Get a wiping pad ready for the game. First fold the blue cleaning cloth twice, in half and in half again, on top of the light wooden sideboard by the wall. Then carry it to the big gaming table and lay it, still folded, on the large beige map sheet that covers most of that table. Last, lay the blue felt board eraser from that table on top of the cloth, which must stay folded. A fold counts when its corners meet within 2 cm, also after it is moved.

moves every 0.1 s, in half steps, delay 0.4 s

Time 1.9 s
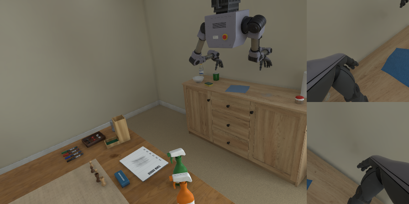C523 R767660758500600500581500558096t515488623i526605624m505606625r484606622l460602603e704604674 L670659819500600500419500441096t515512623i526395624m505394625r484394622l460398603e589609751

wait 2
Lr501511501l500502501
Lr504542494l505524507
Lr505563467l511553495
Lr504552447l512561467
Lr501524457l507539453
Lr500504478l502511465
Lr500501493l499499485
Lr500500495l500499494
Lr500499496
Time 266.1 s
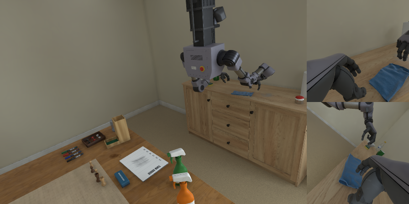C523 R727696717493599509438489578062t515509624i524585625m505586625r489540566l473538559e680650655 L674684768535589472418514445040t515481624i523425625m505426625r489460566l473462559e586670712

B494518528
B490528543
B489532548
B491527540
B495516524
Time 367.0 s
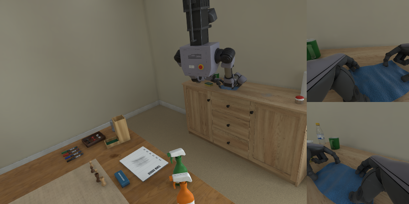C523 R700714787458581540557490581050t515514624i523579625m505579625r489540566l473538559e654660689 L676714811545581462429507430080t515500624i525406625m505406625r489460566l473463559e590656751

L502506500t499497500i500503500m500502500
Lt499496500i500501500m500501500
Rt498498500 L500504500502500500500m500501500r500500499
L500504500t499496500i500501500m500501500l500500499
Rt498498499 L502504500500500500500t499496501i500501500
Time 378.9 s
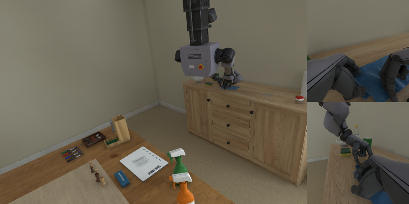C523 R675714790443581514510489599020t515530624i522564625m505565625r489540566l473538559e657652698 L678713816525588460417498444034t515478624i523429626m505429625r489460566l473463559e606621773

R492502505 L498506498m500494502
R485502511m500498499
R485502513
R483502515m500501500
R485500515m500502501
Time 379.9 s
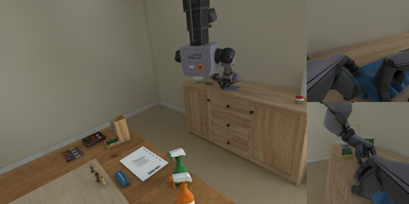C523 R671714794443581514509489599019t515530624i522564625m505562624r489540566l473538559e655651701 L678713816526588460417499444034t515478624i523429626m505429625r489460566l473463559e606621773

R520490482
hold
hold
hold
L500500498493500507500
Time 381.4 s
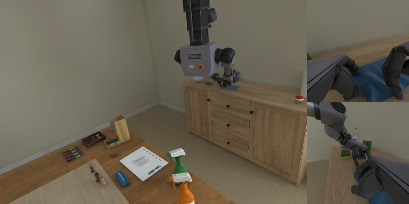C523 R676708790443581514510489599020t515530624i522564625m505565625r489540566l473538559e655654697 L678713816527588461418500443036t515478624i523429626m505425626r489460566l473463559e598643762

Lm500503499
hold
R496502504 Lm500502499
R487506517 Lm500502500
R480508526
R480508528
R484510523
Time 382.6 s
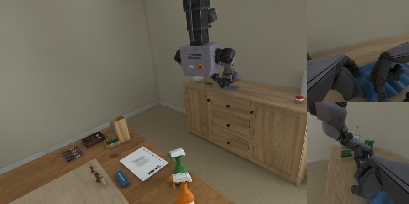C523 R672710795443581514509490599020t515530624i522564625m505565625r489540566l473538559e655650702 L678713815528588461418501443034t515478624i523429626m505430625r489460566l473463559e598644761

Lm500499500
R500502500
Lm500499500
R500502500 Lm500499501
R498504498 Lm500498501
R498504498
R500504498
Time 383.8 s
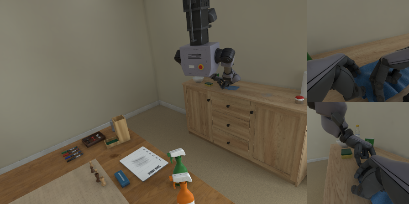C523 R671714796443581514509489599020t515530624i522564625m505564625r489540566l473538559e656648703 L678713815528588461418501443034t515478624i523429626m505429625r489460566l473463559e598644761

R509504487
R509504487
R511504485m500498500 Lm500497501
R509502485
hold
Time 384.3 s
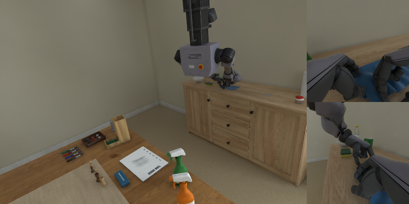C523 R674714794443581514509489599020t515530624i522564625m505565626r489540566l473538559e657650701 L678713815528588461418501443034t515478624i523429626m505429625r489460566l473463559e598644761

R500504496
Rm500498499
hold
L498504498500500500500
R500502496 L496508498504504496500
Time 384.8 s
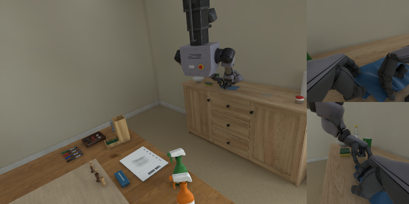C523 R676714791443581514510489599020t515530624i522564625m505565626r489540566l473538559e658651699 L678713815528588461418501443034t515478624i523429626m505429625r489460566l473463559e598644761

L496510498507506493500
R500502498 L494510498507506493500m500496501
Rm500498500 L494508498506506495500
L496506498504504496500
hold
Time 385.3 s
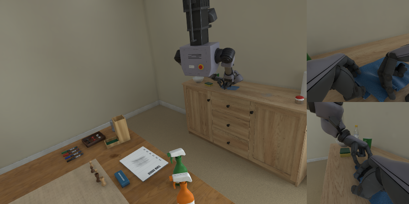C523 R676714791443581514509489599020t515530624i522564625m505565625r489540566l473538559e658651699 L678714816529588463417504445034t515478624i523429626m505429625r489460566l473463559e597644761

R500504498 L498508498
Lm500496502
R498502498 Lt498500501
hold
hold
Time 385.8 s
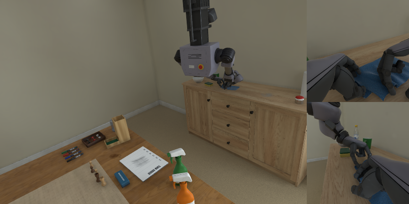C523 R676714791443581514510489599020t515530624i522564625m505564625r489540566l473538559e658651699 L678714816531588466415510448034t516478624i523429626m505429625r489460566l473463559e596646761

Lt497500500
Rm500500499
L498508496
R498502500
R492498505 Lt497500499
R487492511
R489480509m500500501 Lt497500499
R502472504500502500500t500497500i500503500m500503501
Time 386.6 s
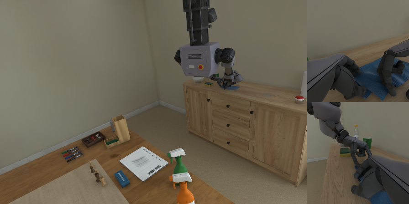C523 R676714791443581514510489599020t515530624i522564625m505564625r489540566l473538559e658651699 L678714816531588465415509447034t516478625i523429626m505429626r489460566l473463559e596646761

R525478494500510500500t500495500i500505500m500505501
R543484490500520500500t500498500i500502500m500502500 Lm500497501
R553492484500524500500t500496500i500504500m500504500 Lt498501501
R555496485500526500500t500499500i500502500m500501500
R551500488500528500500t500495500i500505500m500505500
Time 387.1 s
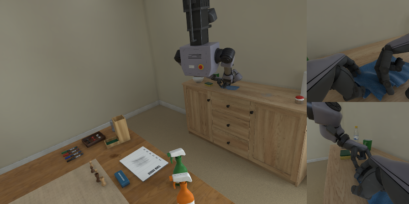C523 R675710793443581515511489599022t515528624i522565625m505565625r489540566l473538559e655652700 L678714816532588466415510447034t514477624i523429626m505428626r489460566l473463559e596646761

R543502492500530500500t500498500i500501500m500501500
R541506491500530500500t500495500i500504500m500504500 Lt499501500
R539506493500530500500t500498500i500501500m500501500 Lm500499500
R537506495500530500500t500495500i500505500m500505500 Lt499502500
R529506494500526500500t500493500i501507500m500507500
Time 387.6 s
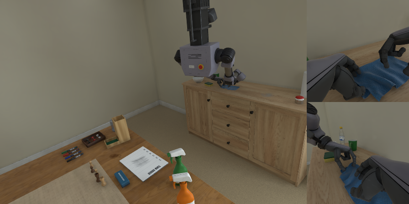C523 R689708790448581528534490593032t515524624i523571625m505570625r489540566l473538559e656656694 L678714816531588466415510447034t514477624i523429626m505427626r489460566l473463559e596646761

R514504497500516500500
R504500498 Lm500500501
Ri500501500 Lm500501500
hold
hold
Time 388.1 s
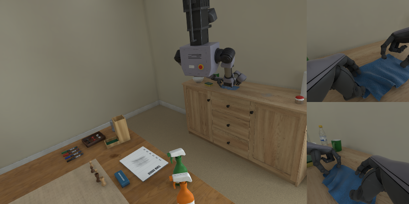C523 R699709789457581540557490582046t515517624i523577625m505577626r489540566l473538559e654659690 L678714816531588466415509448034t515477624i523429626m505427626r489460566l473463559e596646761

hold
R498504498 Lt499502501
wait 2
Lt499502500
Lm500501500
Li500501500m500502500
hold
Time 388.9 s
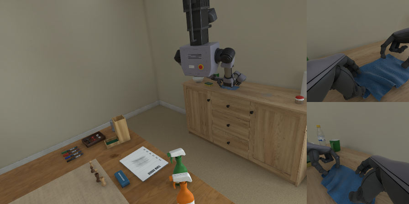C523 R699709789457581540557490581050t515514624i523579625m505579626r489540566l473538559e653659690 L678714816531589466415509448034t515477624i523429626m505428625r489460566l473463559e596646761

L497508494500500498500
Lt499501501
Lm500501500
L498510496
Lt499502500
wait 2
Lt498500500
hold
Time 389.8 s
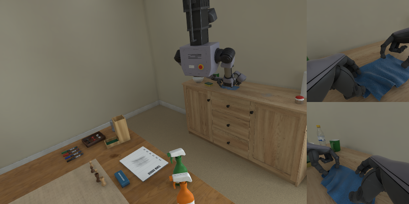C523 R699709789457581540557490581050t515514624i523579625m505579626r489540566l473538559e653659690 L678714816532588466415510448032t515477625i523430626m505430625r489460566l473463559e595646761

L499510494498500502500t498500500
L499510494498498502500t498502500i500498500m500499500
L500510496498498502500t498501500i500499500
L500510496498496502500t498504500i500497500m500496500
L502510498t498502500i500500499m500497500
L502508498500496502500t498505499i500497500m500493500
L502508498t498502499i500499500m500495500
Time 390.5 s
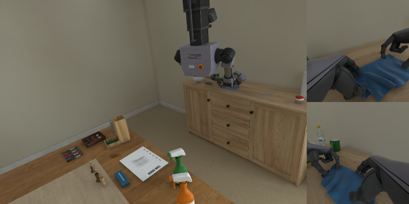C523 R699709789457581540557490581050t515514624i523579625m505579626r489540566l473538559e653659690 L678714816531588465416509447033t515478625i523430626m505430625r489460566l473463559e596646761

L502508498500496500500t498505499i500496500m500492500
L502508500498496500500t499504500i500498500m500493501
L502508500498496502500t499507500i500495500m500490501
Lt499505501i500498500m500493502
L500508498500496500500t499508501i500495500m500490502
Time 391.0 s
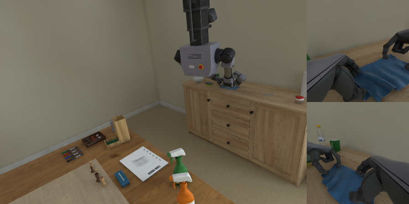C523 R699709789457581540557490581050t515514624i523579625m505579626r489540566l473538559e653659690 L679714817531589465417507444040t515481624i523427625m505427624r489460566l473463559e597644761

L500508500500496500500t499506501i500498500m500493502
L500510498500496502500t499509500i500495500m500490501
L500510498t498509500
L500510496498498502500
L498510496
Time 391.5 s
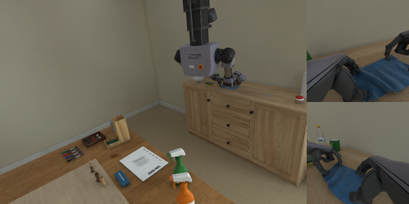C523 R699709789457581540557490581050t515514624i523579625m505579626r489540566l473538559e653659690 L680714818532589466419507441051t515486624i523421625m505418625r489460566l473463559e598643762

Lm500497501
Lt500501500i500501500m500498500
Lt500499500m500500501r500500499l500500499
Lt500498500m500501500
Lt500497500
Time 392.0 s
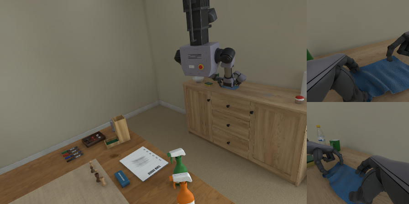C523 R699709789457581540557490581050t515514624i523579625m505579626r489540566l473538559e653659690 L680714818532589466420506440060t515491624i524417625m505413625r489460566l473463559e599642762

R500504500 L495496494t500493500i500503500m500503500r500500498l500500498
R502508500 L495480494t500491500m500504500r500500497l500500497
R502510500 L487472485496496498500t501483498i499508499m500509499
R504508502 L474476474492492495500t502473494i499514498m500515497r500500497l500500498
R502508502 L461490459488488495500t502470491i499518497m500517496r500500497l500500498
R500508502 L461498457486488495500t499509502i500498501m500498501r500500504l500500504
R500504502 L476500474i501493502m500496503
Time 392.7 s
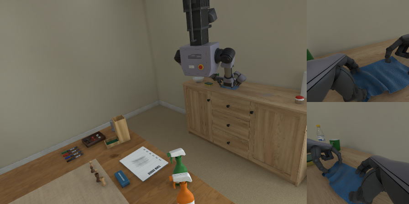C523 R699711789457581540557490581050t515514624i523579625m505579626r489540566l473538559e654659690 L679711817532589466420505440050t515483624i523421625m505416625r489460563l473463556e598645760

Lt498519505i501493502m500498503
Lt500508501i500497500m500501501
Lt500503500i500499500
hold
R500504500 L500500500
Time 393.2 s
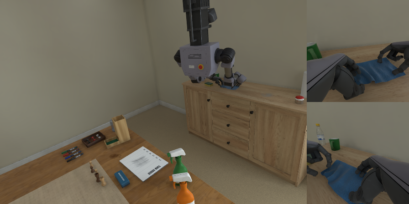C523 R699712789457581540557490581050t515514624i523579625m505579626r489540566l473538559e655658691 L672709809538585462426503433036t515476624i523427625m505424625r489460565l473463559e588658747

R500510500
R500512500
R500510500
hold
hold
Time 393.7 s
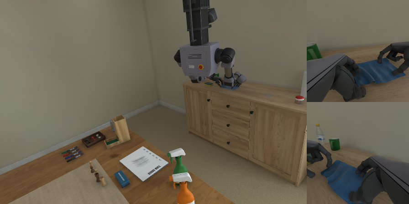C523 R699713790457581540557490581050t515514624i523579625m505579626r489540566l473538559e655658691 L672709809538584462426503433040t515481624i523426625m505426626r489460566l473463559e588658748

hold
R498504498
Rt498501500
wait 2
L487502489496494496500m500501500
R498506500 L476506480493490491500t500498500i500501500r500500499l500500499
Rt498501500 L480514478t500499500m500502500r500500501l500500501
L497514486t500499500r500500499l500500499
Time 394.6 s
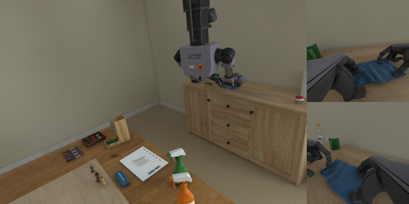C523 R700714790457581540557490581050t516514624i523579625m505579626r489540566l473538559e655658691 L672709809538584462425503433040t515481624i523426625m505426626r489460566l473463559e588658748

Rt497500500 L509510491t500499500i500501500
Rt497500500 L509510489m500501500r500500499l500500499
Rt497500500 L507508489
L507506491t500499500i500501500r500500501l500500501
L504504494
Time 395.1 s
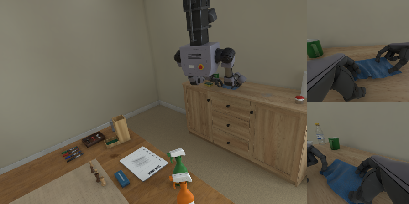C523 R700714790457581540557490581050t516515624i523579625m505579626r489540566l473538559e656658691 L670711805542582461429504430037t515480624i523427625m505428625r489460566l473463559e584662743

hold
R496504498
Rt496500500
R498506498
hold
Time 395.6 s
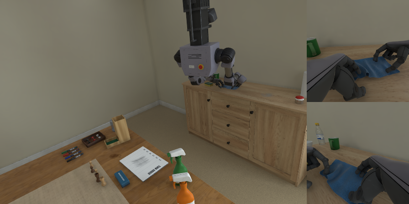C523 R700714790457581540558490581050t516514624i523579625m505579626r489540566l473538559e656658691 L672713803542582461429504430035t515479624i523428625m505429625r489460566l473463559e586662741

R498506498
L498504500
L498506500
L500506500
Rt497499500 L500504500m500499500
L494504503m500499500
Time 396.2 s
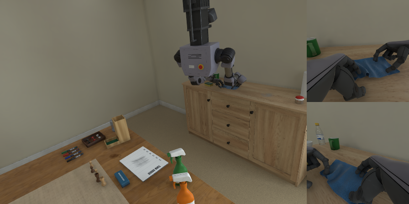C523 R700714790457581540558490581050t515515625i523579625m505579626r489540566l473538559e656658691 L672713803542582461429504430035t515478624i523428625m505429625r489460566l473463559e586662741

L489504509
L487502513
L487502513498500500500m500498501
L489502511
L489502511
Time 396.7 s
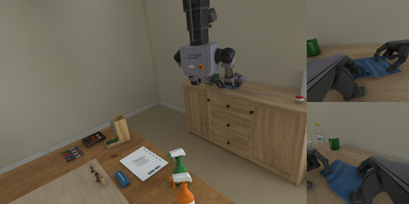C523 R700714790457581540558490581050t515514625i523579625m505579626r489540566l473538559e656658691 L671713804543582461429504430035t515478624i523428625m505429625r489460566l473463559e585662742

L487502511
L487502513
L487502513
L487502513
L487504513
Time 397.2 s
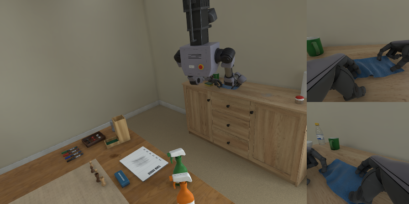C523 R700714790457581540558490581050t515514625i523579625m505579626r489540566l473538559e656658691 L668713807543581461429504430035t515478624i523428625m505428625r489460566l473463559e584662745

Rt497500499 L487502511
L487502511
L489502511
Rt497499500 L493502507
hold
